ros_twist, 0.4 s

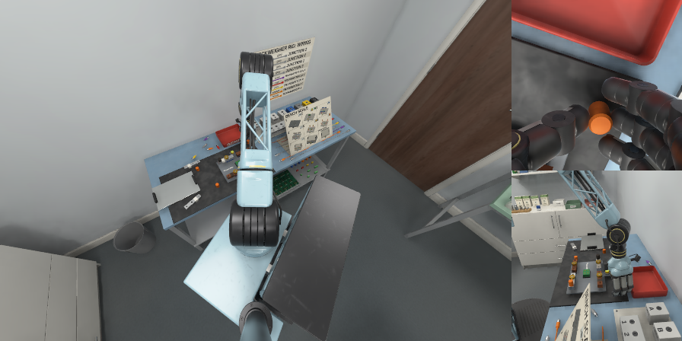R 482 -625 48, -1 1 -100, -24 -97 -1, 17, tips 0 -18 175, 30 13 177, 0 22 179, -30 13 177. Base. Camera -24 140 968, 28 -50 -82, -87 -49 0

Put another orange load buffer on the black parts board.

twist: {linear: {x: 0.000, y: 0.001, z: -0.020}, angular: {x: 0.00, y: 0.00, z: 0.00}}
gripper: {position: 0.019}
thumb: {thumb_x: 0.000, thumb_y: -0.013, thumb_z: 0.003}
index: {index_x: 0.000, index_y: 0.000, index_z: 0.000}
middle: {middle_x: 0.000, middle_y: 0.021, middle_z: 0.006}
ring: {ring_x: 0.000, ring_y: 0.003, ring_z: 0.000}
cmd_vel: {linear: {x: 0.000, y: 0.000}, angular: {z: 0.000}}
